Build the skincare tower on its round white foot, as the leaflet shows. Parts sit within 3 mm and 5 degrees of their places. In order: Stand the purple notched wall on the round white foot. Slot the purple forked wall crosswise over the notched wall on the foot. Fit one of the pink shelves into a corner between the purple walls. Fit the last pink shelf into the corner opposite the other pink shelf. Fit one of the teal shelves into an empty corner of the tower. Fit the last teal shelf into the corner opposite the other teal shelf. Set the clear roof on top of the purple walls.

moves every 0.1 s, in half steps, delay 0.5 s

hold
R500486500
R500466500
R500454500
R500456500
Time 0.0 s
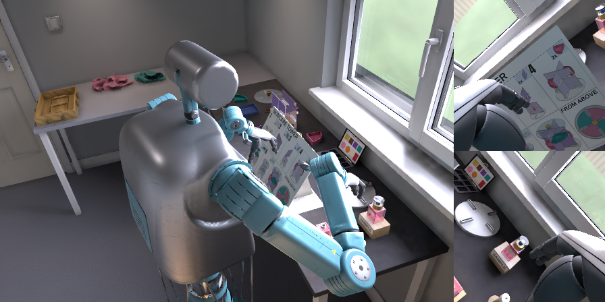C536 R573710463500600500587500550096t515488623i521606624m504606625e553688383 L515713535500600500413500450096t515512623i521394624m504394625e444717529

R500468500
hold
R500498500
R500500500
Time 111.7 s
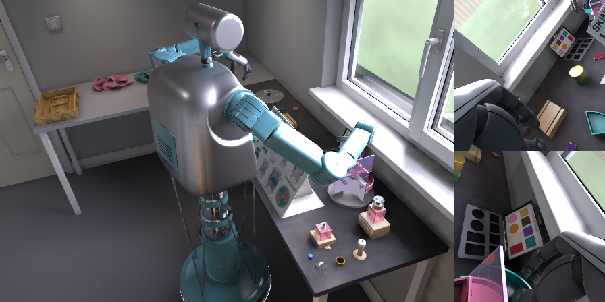C536 R615741557501600497539502592015t515532625i521562625m504562625e562690480 L498696674500600500400500503016t515469624i521438626m504437625e405658662

R501454498
R500442500
R500436500
R500442500
R500458500
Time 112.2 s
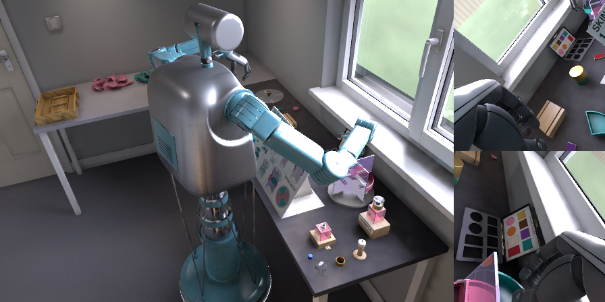C536 R615737557501600497539502592015t515532625i521562625m504562625e563689479 L498696674500600500400500503016t515469624i521438626m504437625e405658662

R500476500
hold
hold
hold
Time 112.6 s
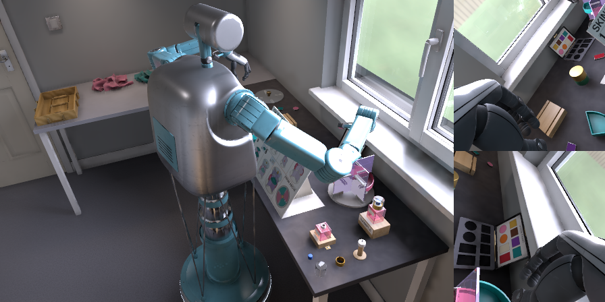C536 R615724557501600497539502592015t515532625i521562625m504562625e565685478 L498696674500600500400500503016t515469624i521438626m504437625e405658662

R504490486502502501500 L506518492500510500500t500503501i500497500m501497501
R510476471502504501500 L513538484500520500500t500503501
R515460452502506501500 L520558473500530500500t500502500
R519448438502510501500 L527572467500538500500m500499500
R521440428502512501500 L530584462500544500500
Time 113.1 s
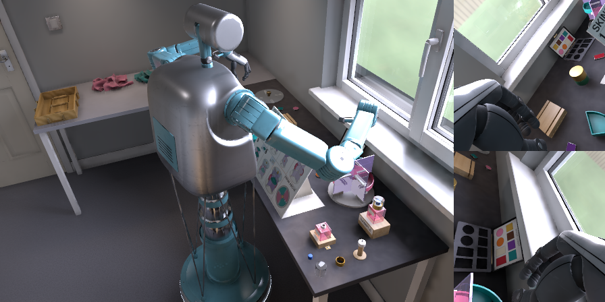C536 R615720557501600497539502592015t515532625i521562625m504562625e567683478 L498696674500600500400500503016t515469624i521438626m504437625e405658662

R522438426502512501500 L532590459500548500500
R522440431502510501500 L533592457500550500500
R520446437502508501500 L532592459500550500500
R516458451502508501500 L532592459500548500500
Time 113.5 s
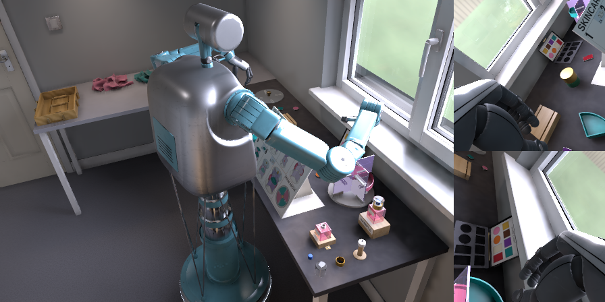C536 R617715552501600498541501591015t515532625i521562625m504562625e567681473 L501703670500600500401500516021t515471625i521435626m504435626e408665662

R510474466500506500500 L530592458500548500500
R505488484 L532592459501548498500
L532590459501548498500
R500498500 L530584462500546500500
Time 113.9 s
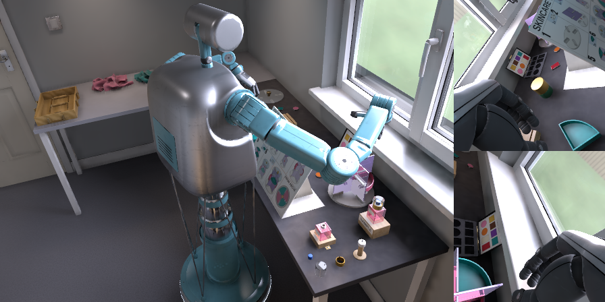C536 R621702536500600500549500587015t515532625i521562625m504562625e566674463 L507722662500600500413500549022t515471624i521435626m504434626e419680660

R500500500 L527574467500540500500
L519556474500530500500
L512538482503522499500
L507520490503512499500
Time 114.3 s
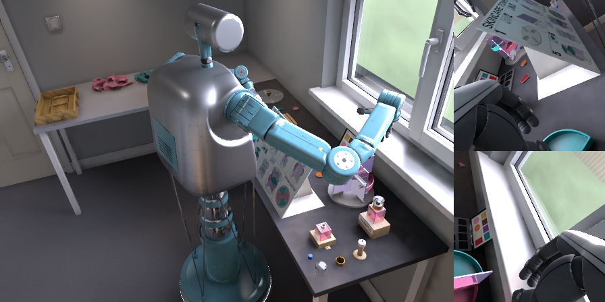C536 R623696529500600500552500585015t515532625i521562625m504562625e565670458 L514742653500600500435500576022t515471624i521435626m504434626e433691655

hold
hold
hold
hold
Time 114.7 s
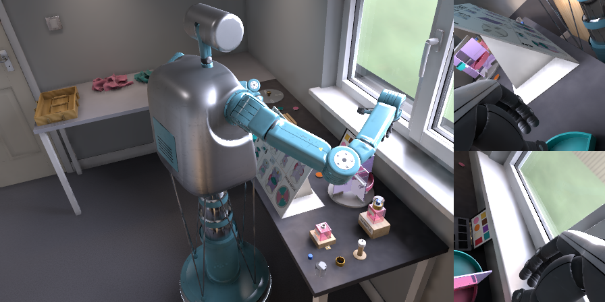C536 R624696529500600500552500585015t515532625i521562625m504562625e565670459 L520757646500600499460501592022t515471624i521435626m504434626e448696650

L502512501i500501500m500501500
L503524502500498500500t500496499i500504499m500502499
L504530501t500498500i500502500m500502500
L503530499t500496499i500503499m500501499
L500528500t500493498i500505498m500502499
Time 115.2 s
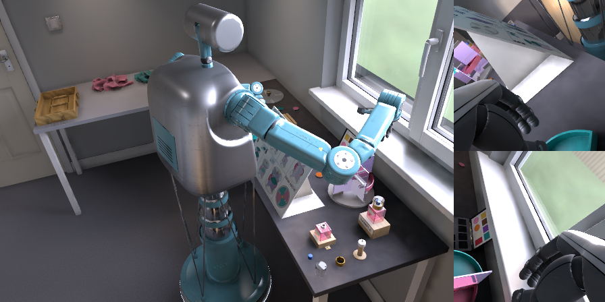C536 R624696529500600500552500585015t515532625i521562625m504562625e565670459 L521760645500600500465500594022t515471624i521435626m504434626e450697649

L500524500t500501500i500499500m500501500
L500514500m500500501
hold
Lt500502501
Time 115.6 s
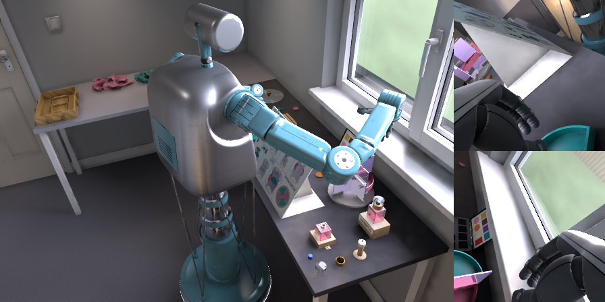C536 R624696529500600500552500585015t515532625i521562625m504562625e565670459 L521764645500600500465500593017t515469624i521438625m504436625e452698647

L500500500t500499501i500502500m500503500
Lt500496500i500504500m500505499
Lt500495500i500504500m500505500
Lt500495500i500504500m500505500
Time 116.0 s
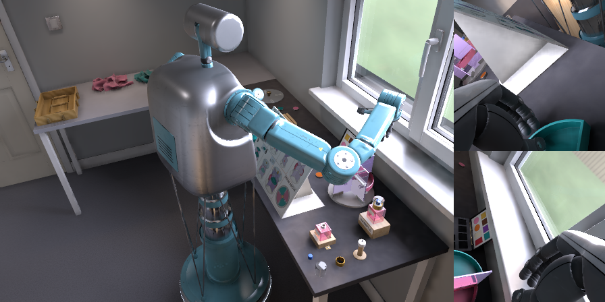C536 R624696529500600500552500585015t515532625i521562625m504562625e565670459 L521769645500600500465500594015t515468623i521438625m504437625e454699646

Lt500496500i500505500m500504500
Lt500496500m500505500
Lt500495500i500505500m500505500
Li500505500m500505500
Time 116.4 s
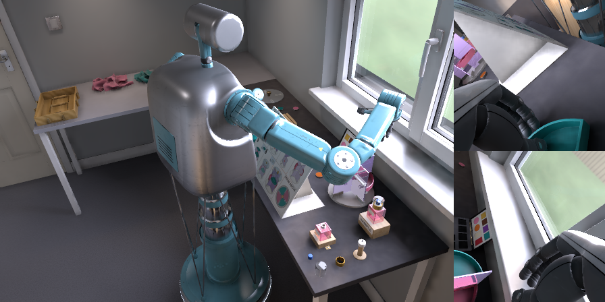C536 R624696529500600500552500585015t515532625i521562625m504562625e565670459 L521769645500600500464500593013t515468624i521439625m504440625e454699646

L500498500t499500500i500505500m500501500
L500486500t500496498i500502499m500501499
L500474500t501490496i499504497m500502498
L500466500t501486495i499505497m500504498
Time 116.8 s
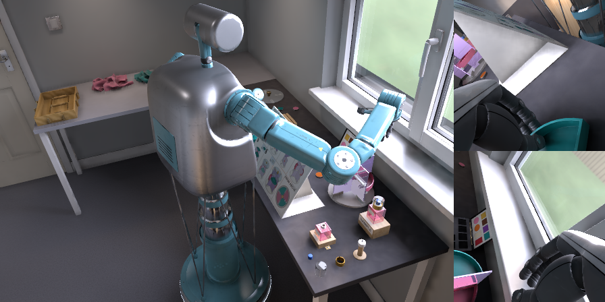C536 R624696529500600500552500585015t515532625i521562625m504562625e565670459 L521769645500600500464500593003t515463624i521444625m504445625e454699646

L500464500m500504498
L499456502
L500450500t501489496i500507497
L500452500
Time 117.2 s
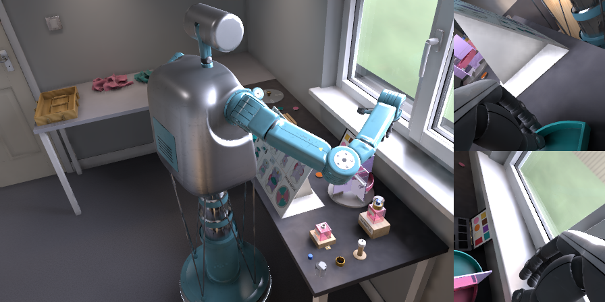C536 R624696529500600500552500585015t515532625i521562625m504562625e565670459 L521767645500600500464500593000t515462625i521447626m504447626e453698646

L500460500
L500478500
L500492500
hold
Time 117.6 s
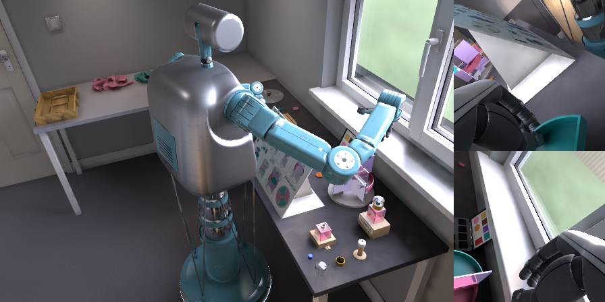C536 R624696529500600500552500585015t515532625i521562625m504562625e565670459 L521758645500600500464500593000t515460624i521446625m504447625e450697649

hold
hold
hold
hold
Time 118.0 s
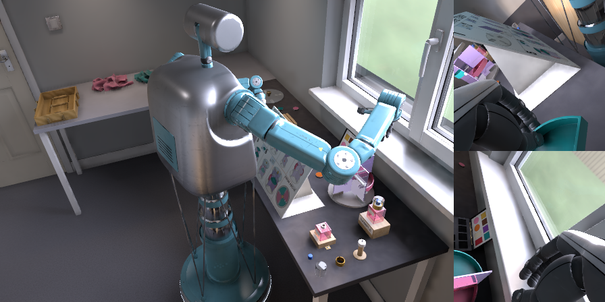C536 R624696529500600500552500585015t515532625i521562625m504562625e565670459 L521752645500600500464500593000t515460624i521447625m504447625e449695651

L502502501
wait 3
L508480503500496500500
L517456504500492500500
L526432508500490500500
L535414509500486500500
L540402512500484500500
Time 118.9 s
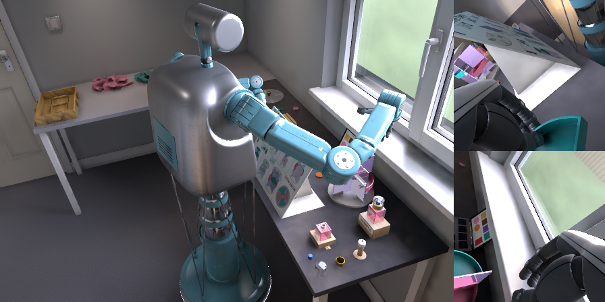C536 R624696529500600500552500585015t515532625i521562625m504562625e565670459 L521752645500600500465500593000t515460624i521447625m504447625e449695651

L540400512500484500500
L538404511501484498500
L535412509501484498500
L526432508500488500500m501505498
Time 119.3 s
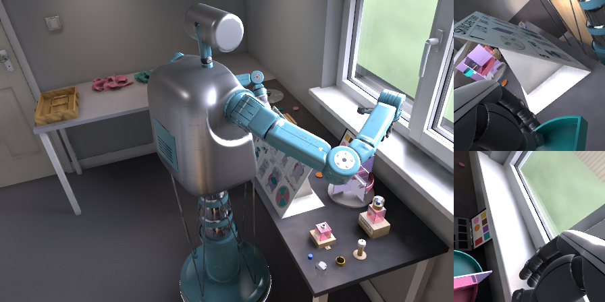C536 R624696529500600500552500585015t515532625i521562625m504562625e565670459 L525743646500600500460500592000t515460624i521447625m504447625e450693652

L518454505500492500500
L509476504
hold
hold
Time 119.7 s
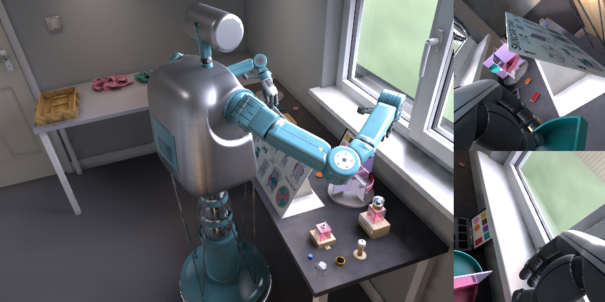C536 R624696529500600500552500585015t515532625i521562625m504562625e565670459 L533723648500600501449499586000t515460624i521447625m504447625e456686656

hold
B500500498
B500500492
B500500483
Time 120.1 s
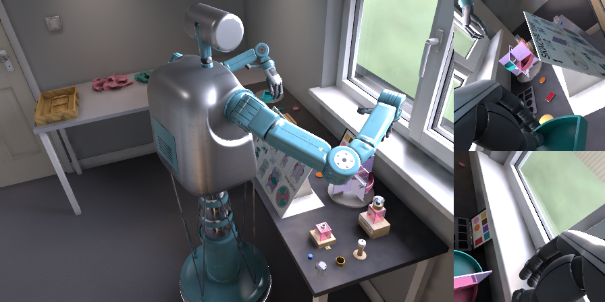C536 R624696529500600500552500585015t515532625i521562625m504562625e565670459 L537712650501600501444499583000t516460624i521447625m505447625e460682657

B500500473
B500500464
B499500456
B499499449
B499499442
